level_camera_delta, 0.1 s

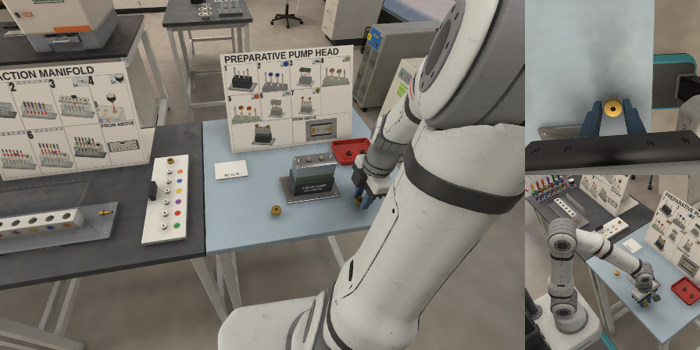R 268 547 408, 1 100 0, 17 0 -98, 31. Camera 1423, 0 74 67, 100 0 0

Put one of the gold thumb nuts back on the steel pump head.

R500500500500500500489
